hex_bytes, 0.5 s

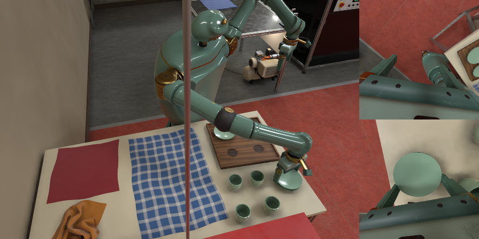R 436 938 625, 1 100 0, -88 1 -47, 106. L 545 744 1200, 0 100 0, -64 0 -77, 110. Base. Camera 1774, -2 69 72, 100 2 0

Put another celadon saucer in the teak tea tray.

6FF7EE6BD80080080020B800800800800800800000800800800
